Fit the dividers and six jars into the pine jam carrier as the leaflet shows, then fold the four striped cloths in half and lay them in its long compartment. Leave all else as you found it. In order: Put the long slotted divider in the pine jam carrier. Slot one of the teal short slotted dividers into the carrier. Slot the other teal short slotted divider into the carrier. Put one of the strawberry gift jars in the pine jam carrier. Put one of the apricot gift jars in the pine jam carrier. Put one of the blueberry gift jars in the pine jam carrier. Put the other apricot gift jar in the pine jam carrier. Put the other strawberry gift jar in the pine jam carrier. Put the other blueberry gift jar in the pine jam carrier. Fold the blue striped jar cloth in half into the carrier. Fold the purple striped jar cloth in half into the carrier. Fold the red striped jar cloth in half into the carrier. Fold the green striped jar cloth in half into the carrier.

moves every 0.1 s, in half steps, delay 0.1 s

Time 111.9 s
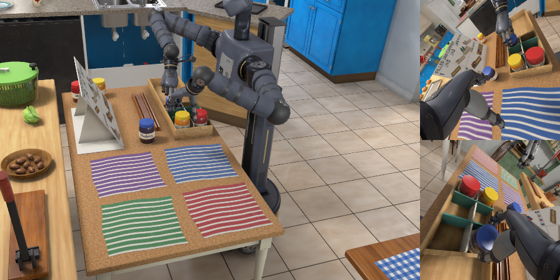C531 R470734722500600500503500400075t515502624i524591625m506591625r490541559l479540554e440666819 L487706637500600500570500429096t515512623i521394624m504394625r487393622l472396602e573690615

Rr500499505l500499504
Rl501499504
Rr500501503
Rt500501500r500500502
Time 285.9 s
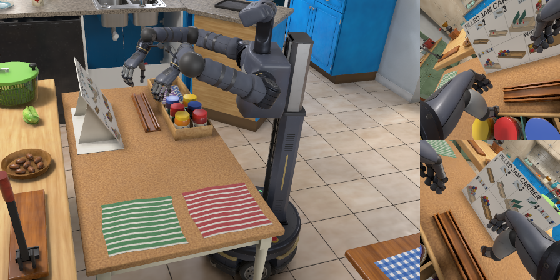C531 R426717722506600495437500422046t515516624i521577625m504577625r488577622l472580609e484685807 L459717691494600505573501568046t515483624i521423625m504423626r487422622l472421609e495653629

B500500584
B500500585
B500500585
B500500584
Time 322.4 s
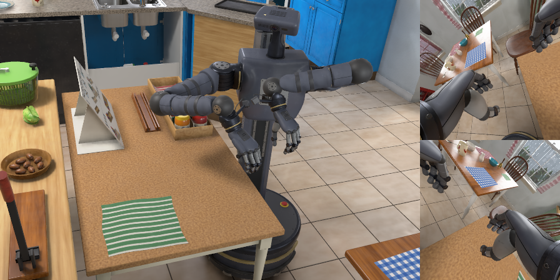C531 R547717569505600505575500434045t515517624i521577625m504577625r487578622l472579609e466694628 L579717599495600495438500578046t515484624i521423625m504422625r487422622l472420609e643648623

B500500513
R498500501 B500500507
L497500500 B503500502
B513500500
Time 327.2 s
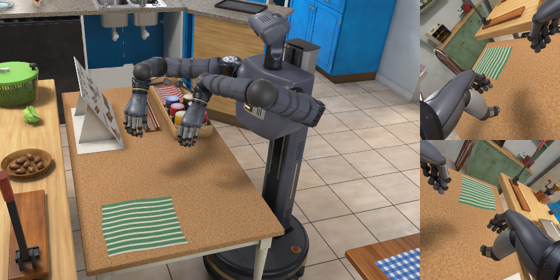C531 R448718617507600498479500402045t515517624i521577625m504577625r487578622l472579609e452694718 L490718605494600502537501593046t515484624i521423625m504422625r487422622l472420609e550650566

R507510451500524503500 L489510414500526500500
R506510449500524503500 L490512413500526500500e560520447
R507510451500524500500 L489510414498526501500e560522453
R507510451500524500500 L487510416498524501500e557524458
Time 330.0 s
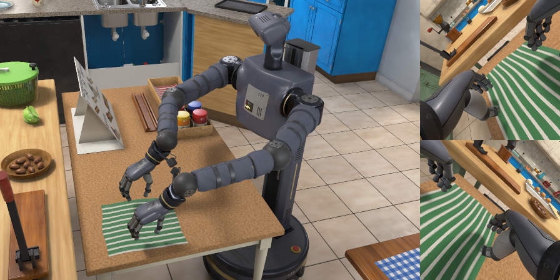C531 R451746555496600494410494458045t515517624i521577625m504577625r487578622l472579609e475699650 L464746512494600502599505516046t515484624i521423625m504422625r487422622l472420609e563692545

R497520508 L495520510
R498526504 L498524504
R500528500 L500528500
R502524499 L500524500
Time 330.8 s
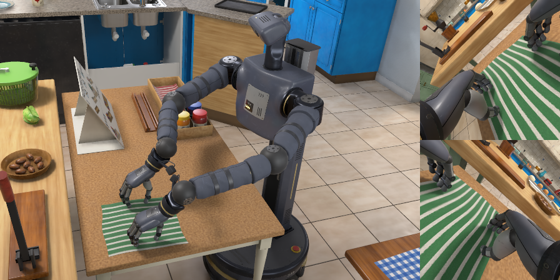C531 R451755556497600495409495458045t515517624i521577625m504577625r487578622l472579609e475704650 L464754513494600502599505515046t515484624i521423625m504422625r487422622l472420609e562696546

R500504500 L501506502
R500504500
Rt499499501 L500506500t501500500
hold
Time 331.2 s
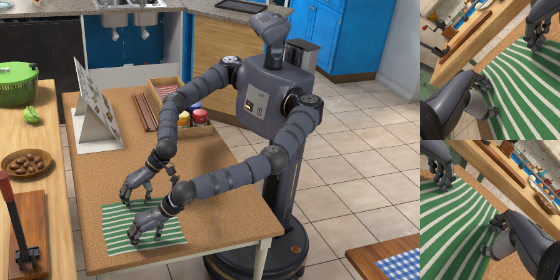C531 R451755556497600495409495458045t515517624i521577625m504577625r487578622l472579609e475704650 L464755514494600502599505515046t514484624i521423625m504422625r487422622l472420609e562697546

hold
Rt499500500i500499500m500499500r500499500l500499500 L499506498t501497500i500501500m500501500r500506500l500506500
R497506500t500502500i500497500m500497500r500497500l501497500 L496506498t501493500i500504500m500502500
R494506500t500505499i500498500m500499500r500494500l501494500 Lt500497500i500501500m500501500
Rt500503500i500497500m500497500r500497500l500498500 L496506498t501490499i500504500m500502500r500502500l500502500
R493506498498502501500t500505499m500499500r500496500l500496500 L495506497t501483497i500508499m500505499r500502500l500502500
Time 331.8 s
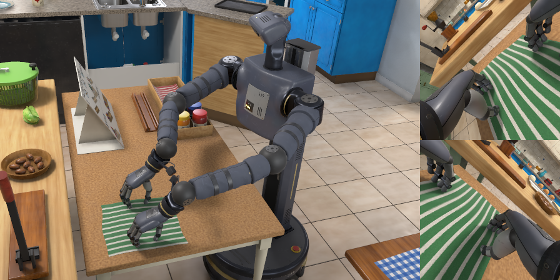C531 R451755556497600495409495458043t515517625i521575625m504575625r487574622l473576609e475704650 L464755513494600502599505515043t515483624i521425625m504424625r487428622l472426609e561697547

R492506499t500511498i500495499m500497499r500497500 L493506498t501482497i500508499
R492506499t500504500i500499500m500499500r500496500l500496500 L494504500t501482496i500510498m500507499r500504500l500504500
Rt501511499i500496500m500497500l500497500 L496500498t499507502i500498501m500501501r500501500l500501500
R493504501500500503500t500502500i500500501m501500500r500498500 L496500498500500503500t499507502i500498501r500504500l500504500
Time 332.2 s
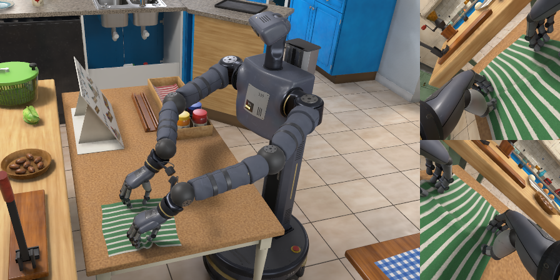C531 R450755556497600494409495459037t515520624i521571625m504573625r487570622l473572609e475704650 L463756513494600502599505515018t516465621i521434624m504429624r487430621l472428609e560697547

R492506499t500512498i500495499m500498499r500498500l500498500 L496502498t500503501i500501500m500500501r500504500l500504500
R492504499t499500500i500498500m500497500r500501500l500501500 L497502497t500498500i500503500m500501500
R492506499t500506499i500497499m500499500r500498500l500498500 L495502497t500497500i500503500
R492504499500500503500t501514497i500493499m500497500r500497500l500497500 Lt500493499i500504499m500502499r500502500l501502500
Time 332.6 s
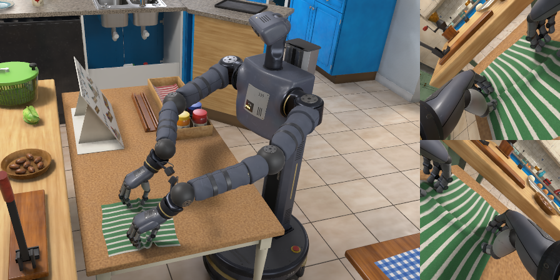C531 R449755556496600494409494459030t516524624i521568625m504571624r488568622l472570609e476704650 L462755513493600502599507515021t516469623i521435625m504430625r487435621l472433609e560698548

Rt499500500i500498500m500496500r500498500l500498500 L496502498t500493498i500505499m500503499
R494504500t499495501i500500501m500496501 L496502498500500503500t500494498m500503499r500502500l500502500
R497502500498500501500t499500500i500501500m500501500r500497500l500497500 Lt500497500r500502500l500502500
Rt500509499i500496499m500500499 L499500498t500500501m500501500
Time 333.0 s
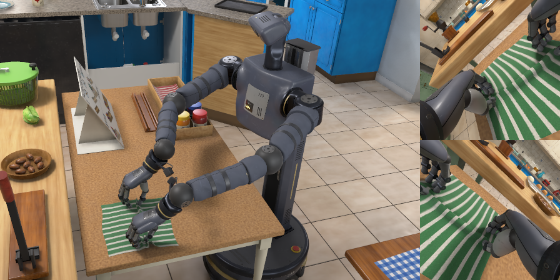C531 R448756556495600494409493459023t516528623i521565625m504567625r488566622l472568609e476704650 L461756512492600502599507515011t516462621i521439624m504433624r487437621l473435609e559698548

Rt499498501i500501500m500499500r500499500l500499500 Lt500502501i500499500l500502500
Rt500503500i500498500m500497500r500497500l500497500 Lt500503501i500499501m500501501r500502500l500502500
Rt499497501i500502501m500499501r500503500l500503500 Lt500504501
Rt499502500i500499500r500498500l500498500
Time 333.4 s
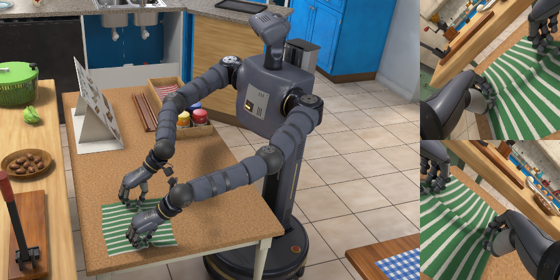C531 R448755556495600493409492459019t516531623i521563625m504565625r488562622l472564610e475704650 L461755512492600502599508515011t516463622i521439625m504434625r487439621l472438609e559698548

Rt499497501i500502500r500503500l500503500 Lr500501500l500501500
Lt499504501
L498504501i500499500
Rt498496502
L500504500t500504501
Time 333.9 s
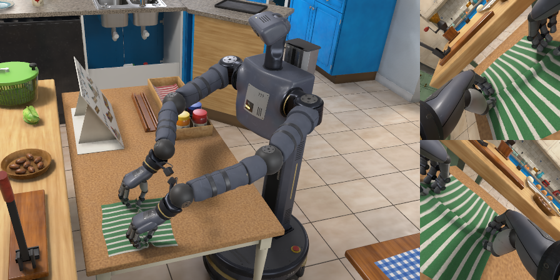C531 R448755556494600493409492459020t516530624i521565625m504566626r487565622l472567610e475704650 L461755512492600502599508515012t515464623i521439625m504435625r488441621l472439609e559698548

Rt498495501
hold
R501506502500500503500t498498500i500499501m500498500r500499500l500499500 Lt500504501i500499500
R504504502498500504500 L503504500t500506501i500498500m500499500r500497500l500496500
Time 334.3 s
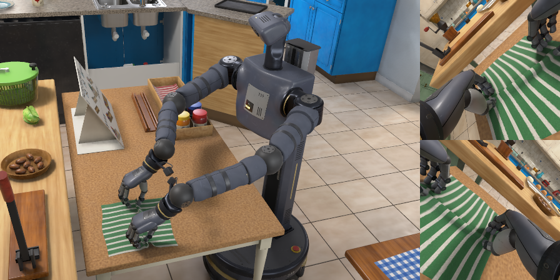C531 R448755555494600493409492459020t516530624i521565625m504566626r487566622l472568610e475704650 L461755512492600502599508515013t515464623i521438625m504435625r488441621l472439609e559698548

R504504502498500507500t499500500i500501500m500499500r500495500l501495500 Lt500510501i500495500m500497500r500492500l500492500
R503504503t500505499i500498499m500498499r500494500l501494500 L504504502500500497500t500511502i500495500r500491500l500492500
R503504503498500504500t500502500i500496500m500497500r500498500l500498500 Lt500513502i500495500m500497500r500493500l500493500e503492500
R501504502t500503499i500496499m500498499r500497500l500497500 L504504502t500513502r500496500
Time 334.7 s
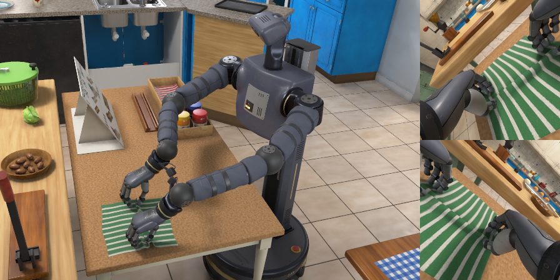C531 R449755556491599492410488459015t516533624i521564625m504563625r487560622l473562610e475705651 L461755513492600502599507515021t515468623i521433625m504432625r487432621l472431609e559698548

R498504501500500503500t499501500i500498500m500498500r500499500l500500499 L506506500t500514501i500497500m500497500r500497500l500496500
R498504501498500504500t499503500i500498500r500496500l500497500 Lt500513501
R497504500498500504500t500510497i500495499m500497499 L506506500500500497500t500514501i500497500m500497500r500497500l500497500
R494504500497500505500t499501500i500498500m500499500r500498500l500498500 L506506500
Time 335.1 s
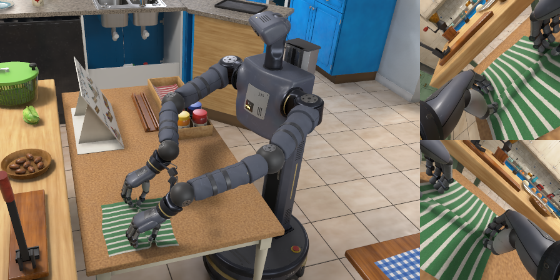C531 R449755556488599490410485459011t516534624i521560625m504561625r487558622l472560609e474705652 L462755513493600502599507515033t515477623i521429625m504429625r487429622l472426609e559697548

R496504498497500505500t500508498i500496499m500498500r500498500l500498500 L506506500t500512501i500497500m500497500r500497500l500497500
Rt499497502i500500501r500501500l500501500 L507508499502500499500t500511501
R500502500t500502500i500498500r500498500l500498500 L507508499
Rt501511496i500494498m500496499r500497500l500497500
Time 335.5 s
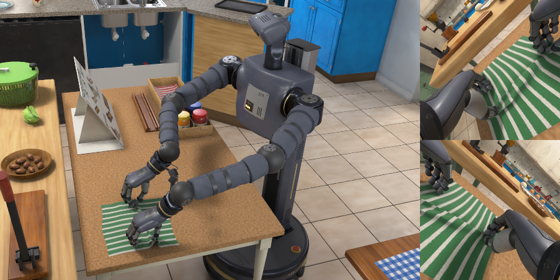C531 R448755556485598489410482459003t515540623i521557625m504558625r487556622l472559609e474706652 L462755513494600502599506515042t515483624i521426625m504426625r487425622l472423609e560697547

Rt500499500i500499500m500500501 Lt500507501
Rt500503499i500498499m500499500l500498500
Rt499492503i500503501m500501501r500504499l500504500
Rt499492503 Lt500506500
R500498500t499491503i500502501r500504500 L504506499
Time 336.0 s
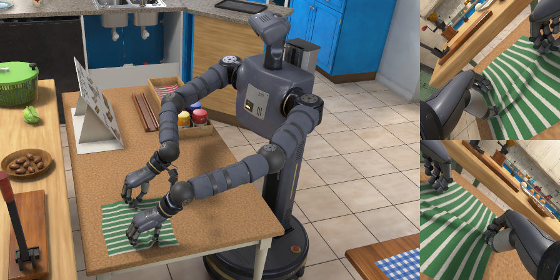C531 R448756556485598489410482459000t515542623i521555624m504557625r487554622l472557609e474706652 L462755513494600503599506515042t515483625i521426625m504425625r487425622l472423609e560696547

R500494500t499491502i500501500 L504502499500500503500t500505500m500501500r500501500
R500490500502500499500t499490502i500502500m500502500r500502500l500502500 L504496499t500499500r500505500l500505500
R499486498503500497500t500494501i500501500m500500499r500501500l501500500 L507490499500500503500t500490499i500503500m500502500
R497484497503500495500t501496500i500504501m500504500r500505500l501504500 L508484501t500494500m500503500r500501500l500502500
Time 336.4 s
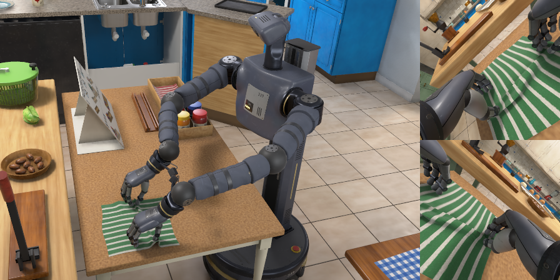C531 R448754556486598490410483459010t514532625i521558625m504558626r487558622l472561609e474705652 L463755513493600503599507515043t515484625i521426625m504426625r487427622l472424609e562696546

R497484497502500493500t501502499i500502500m500501500r500501500l500502500 L510484502500500503500t500496500i500501500m500501500r500503500l500503500
R496488498502500493500t500498499i500506500m500506500r500506500l500506500 L510488505t501493499i500504500m500503500r500504500l500504500
R494492500503500495500t500501499i500502500m500502500r500502500l500502500 L508494503t500498500i500501500m500501500
R496496498502500496500t500497500i500505500m500505500r500505500l500505500 L505496503t500494499i500503500m500502500r500502500l501503500
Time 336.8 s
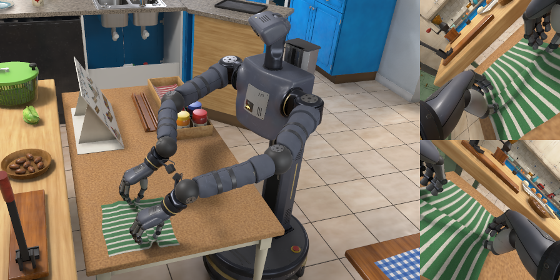C531 R447752556490599492410488459016t515531625i521562625m504561625r487562621l472564610e474703651 L465752514491600502599508515032t515476624i521429625m504429625r487432622l472429609e566695544

R499498498i500503500 L508498501t499504500i500499500m500499500r500496500l501496500
hold
Lm500499500l500496500
R500500500
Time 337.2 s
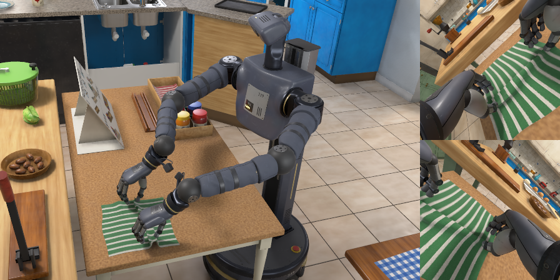C531 R447751555492599492409490459023t515528625i521566625m504566625r487567621l472569610e475703651 L466751514491600502599508515031t515476624i521430625m504429625r487430622l473428609e568694543

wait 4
L501498502
hold
hold
L500500500t500502500i500498500m500499500r500498500l500498500
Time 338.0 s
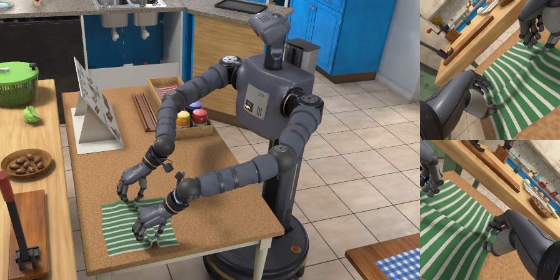C531 R447751555492599492409490459023t515528625i521566626m504566625r487567621l472569610e475703651 L466751514491600502599508515033t515477624i521429625m504429625r487429622l473427609e568694543

R504502502 L497502500t500503500i500497500m500497500r500497500l500497500
R508504503e497498500 L493504501t500505500i500495500m500495500r500495500l500495500
R508508503e497498503 L492508499i500496500r500495500l500496500
R505510503 L492512499r500497500
R504514502 L496514498499500498500
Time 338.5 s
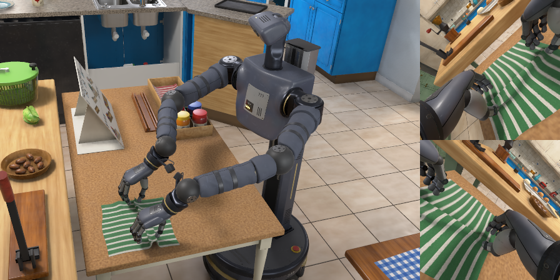C531 R448752556492599492409489459023t515528625i521566626m504566625r487567621l472569610e474702651 L465752514491600503599508515042t514482624i521424625m504424625r487424622l473422610e566695544

R503516500 L497514500
R502514499 L500510500t501501501
R502510499 L501510502t501500501r500503500l500503500
L499504498t501495500i500502500m500501500r500506500l500506500
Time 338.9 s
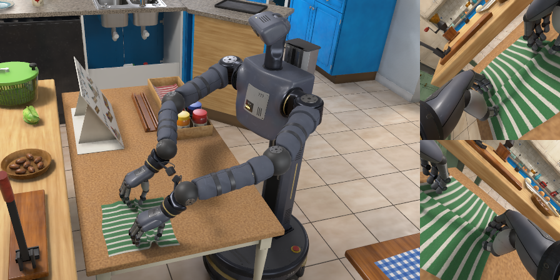C531 R449755556492599492409490459023t515528625i521566626m504566625r487567621l472569610e475704651 L464755514492600502599507515044t514482624i521424625m504424625r487423622l473421609e564696545

Rt501499500 Lt500498500m500503500r500502500l500502500
L496506498501500502500t500495500m500501500r500503500l500503500
Rt501498500 L496506498t500497500i500502500m500503500r501500500l500499500
L496506498t501495499m500501500r500504500l500503500
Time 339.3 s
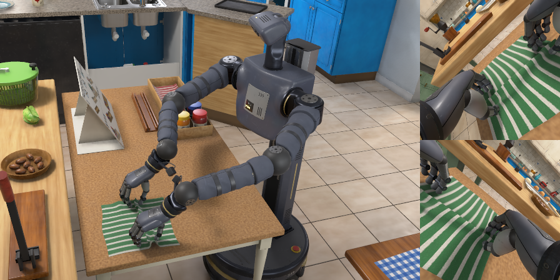C531 R449755556492599492409489459023t515528624i521566626m504566625r487567621l472569610e475704651 L464755514492600502599508515042t515482625i521425625m504426625r487427622l472425610e564697545

L495506497498500501500t501488498i500505499m500503499
Rt501497500 L495506497500500503500t500497500i500501500m500501500l500503500
L496506498t500491499i500503500m500502500r500502500l500502500
L496504498500500503500t500498501i500501501m500502501r500499500l500500499
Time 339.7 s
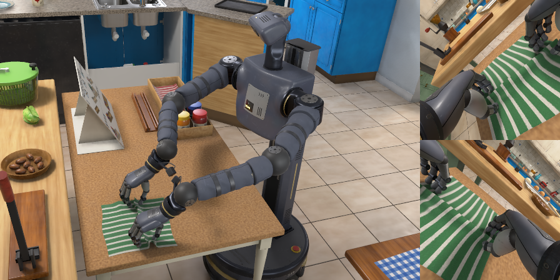C531 R449755556492599492409490459023t515528624i521566626m504566625r487567621l472569610e475704651 L464755513491600502599509515034t515478624i521429625m504428625r487431622l472428610e563697545

L496506498t500494499i500502500m500501500r500502500l500502500
L496506498t501485497i500506499m500504499r500503500l500503500
Rt501497501 L496506498500500503500t499497500i500501500m500501500r500504500l500504500
L493504498t500494499i500503500m500502500r500503500
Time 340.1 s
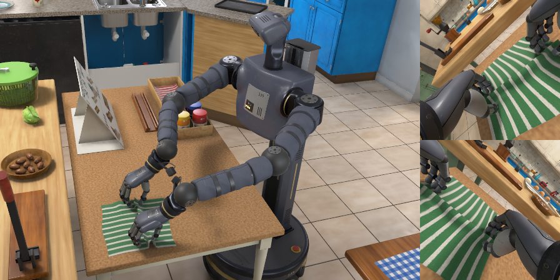C531 R449755556492599492409489459023t515528624i521566626m504566625r487567621l472569610e475704651 L463755513490599502598510515027t516473624i521432625m504430625r487433622l472431609e563697546

L496504498t499504501i500500501m500502501r500499500l500499500
Lt500497500i500501500m500501500r500502500l500502500
Lt500491498i500504499m500502499
Lt501487497i500506498m500503499r500503500l500503500
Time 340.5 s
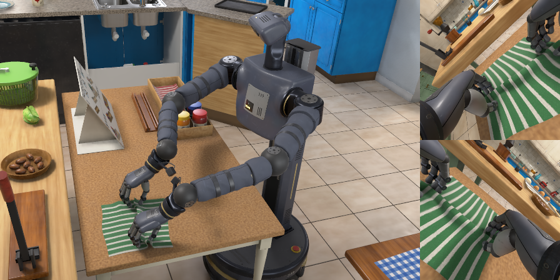C531 R449755556492599492409490459023t515528624i521566626m504566625r487567621l472569610e475704651 L462755513489599502598511515024t516472624i521434625m504433625r487434622l472433609e563698546

R499504498t501496501 Lt500491498i500504499r500502500l500502500
Lt499508502i500496501m500500501r500496500l500496500
Rt502497501 Lt499513503i500493502m500497501r500494500l500494500
Lt499513502
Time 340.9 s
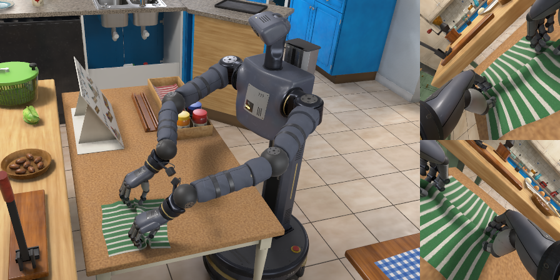C531 R449755556492599492409490459024t515527624i521566626m504566625r487567621l472569610e475704651 L462755513489599502598511515012t516463622i521438624m504435625r487436622l472435609e563698546

L503502500t499513501i500497500m500497500r500497500l500497500
L506504500500500497500t499512501i500498500r500498500
Lt500512501i500497500m500497500r500497500l501497500
L504504499t500511501r500498500
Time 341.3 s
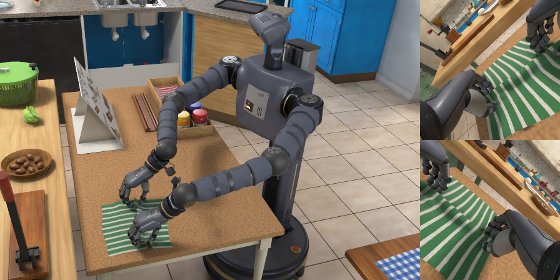C531 R449755556492599492409490459024t515527624i521566626m504566625r487567621l472569610e475704651 L462755513489599502598511515028t515474624i521431625m504431625r487431622l472429609e563698546

L506504500t500511501i500497500m500497500r500497500l500497500
L506504500500500497500t501510501
L506506500t501510501i500497500m500497500r500497500l500497500
Li500498500
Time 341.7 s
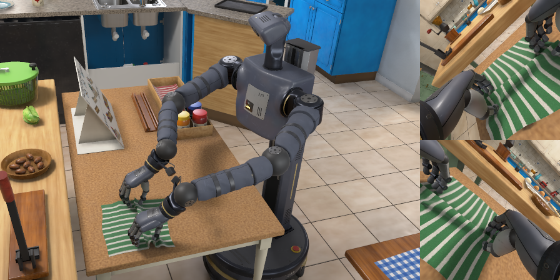C531 R449755556492599492409490459024t515527624i521566626m504566625r487567621l472569610e475704651 L463755513490599502598510515038t515481624i521428626m504428625r487427622l472426609e564697545

L506506500502500499500t501509500i500498500m500497500r500498500l500497500
Lt501508500
L506506500500500497500i500499500r500499500
L504502499502500496500t501505500
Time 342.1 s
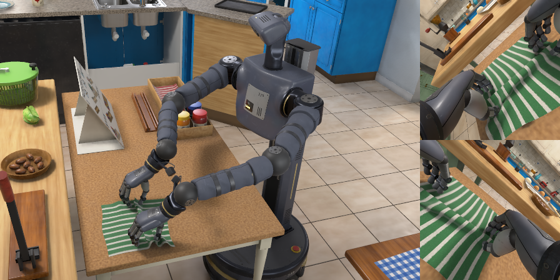C531 R449755556492599492409490459024t515527624i521566626m504566625r487567621l472569610e475704651 L464755514491600502599509515045t515485624i521425626m504425625r487425622l472422609e564697545

L503500497500500494500t501502500i500501500r500502500l500503500
L497496497500500494500t500492499i500504499m500502499r500506500l500506500
Rt502497501 L493492498500500494500t499494500i500505500m500505500r500504500l500504500
L493494498t499494500i500503500
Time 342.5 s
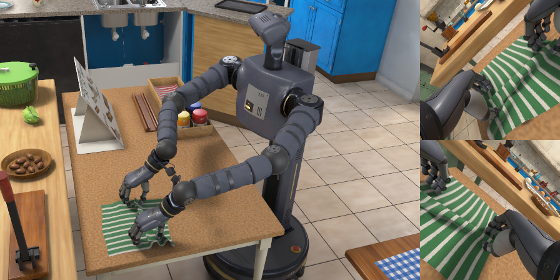C531 R449755556492599492409490459024t515527624i521566626m504566625r487567621l472569610e475704651 L464754514495600503599505515045t516485624i521427625m504425625r487427622l472425609e562696546

L495498497500500500500t500496500i500504500m500504500r500503500l500503500
L493500495500500503500t500496500m500504500
L493502495t500496500i500505500m500505500r500505500l500505500
L495504497500500503500t500496500m500505500
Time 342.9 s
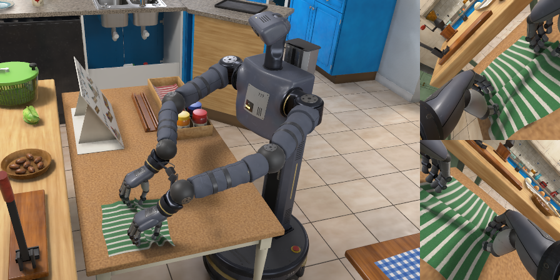C531 R449755556492599492409490459024t515527625i521566626m504566625r487567621l472569610e475704651 L463754513495600503599504515032t515479624i521432625m504431625r487431622l472429609e560696547

L496508498500500506500t500496500i500503500m500504500r500503500l500503500
L497508497498498510500t500496500e516500491
L500508497498498510500t500496500
L502506499499500508500i500501500m500501500r500505500l501505500
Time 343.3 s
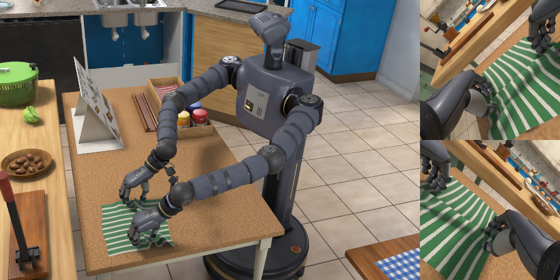C531 R449755556492599492409490459024t515527625i521566626m504566625r487567621l472569610e475704651 L462755513491600502598509515023t515474624i521436625m504436625r487435622l472433609e561697547

L500506500500500506500t500493498i500504499m500502499r500506500l501507500
Lt501489497i500507498m500504499r500506500l500506500
Li500505499
Lt500496499i500502500
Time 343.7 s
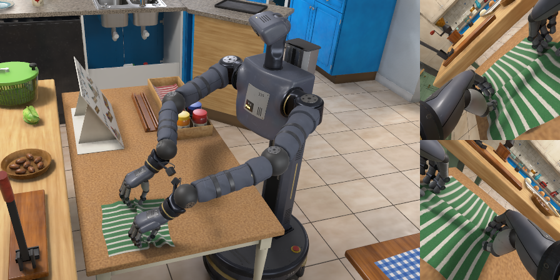C531 R449755556492599492409490459023t515528625i521566626m504566625r487567621l472569610e475704651 L462755513487599501598513515014t515468623i521440624m504438624r487441622l473440609e563698546

Rt502496500 Lt499502501i500499501r500501500l500501500
Lt499504502m500500501r500502500l500502500
Rt501499500i500498500m500499500r500499500l500498500 Lt499505502
R503504500t501504500r500494500l500494500 Lr500502500
R503504500500500503500t500499500r500497500l500497500 L502504499t499506502i500495501m500496500r500492500l500493500
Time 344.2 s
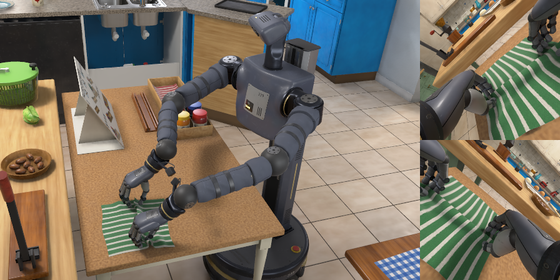C531 R449755556492599492409490459024t515527624i521566626m504566625r487567621l472569610e475704651 L461755513487599501598513515009t515465623i521441625m504440625r487444622l472442609e563698546

R503504500t500501500i500498500r500496500l500496500 L502504499500500497500t500507502
R503504500500500503500t501506499i500495499m500498500r500496500l500496500 Lt500506502i500498500m500498500r500494500
R501504502498500504500t500503501i500498500m500497500r500499500l500500499 L502506499500500500500t499507502r500499500
R501504502t501505499i500497499r500497500l500497500 L503506500t499504501i500502500m500501500r500502500l500501500
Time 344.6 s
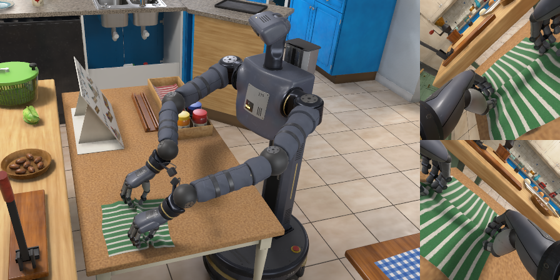C531 R449755556491599492410488459018t514530624i521562625m504565625r487561622l472563610e475704651 L461755512487599501598512516015t516466624i521437625m504437625r487437622l472436609e562697546

R500504500498500504500t502516495i499491497m500495498r500497500l500497500 L503506500500500503500t500499500i500501500r500505500l501505500
Rt503524491i499486496m500493498r500496500l500496500 Lt500495498i500503499m500501499r500505500
R498502501498500504500m500494498 L502506499500500503500t501489497i500505498m500503499
R498500501498502504500i500490497r500498500l501498500 L502506499500500506500t501484495i500508498m500504499l500501500
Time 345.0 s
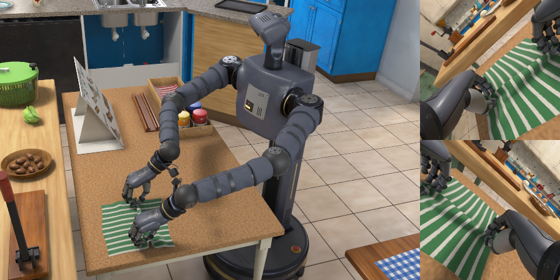C531 R450756556488599491410486459000t516542621i521556624m504559624r487557622l472559609e474705652 L462755512486599501598514516012t516465624i521439625m504438625r487441622l473439609e564698545

R498502501498502504500t502513495i499489496m500497499r500497500l501497500 L500504500500500506500t502483493i499508497m500505498
Rt502511496i499489496 L499500498500500506500t502481491i499511496m501506498r500501500l500501500
R498500501498500501500t502509497r500498500l500497500 Lt502484492i499511496
Rt502507498i500490497m501498500r500498500 L500500500t502486494i500510497m500502500r500501500l500502500
